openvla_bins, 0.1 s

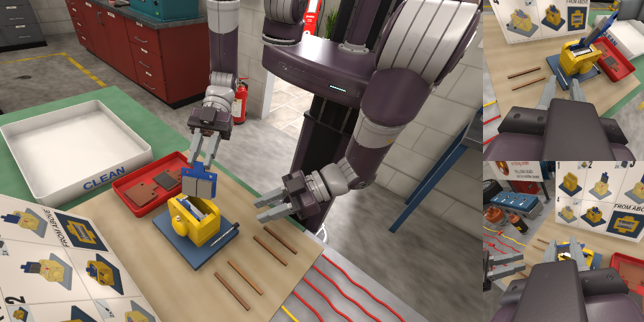R -92 1 540, -22 91 -35, -97 -18 13, 26. L 46 115 566, -88 42 21, -18 -72 68, 30. Base. Camera 602, 7 -75 -66

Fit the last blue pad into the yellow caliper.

125 133 131 139 153 141 0 131 131 130 127 124 115 80 128 128 128
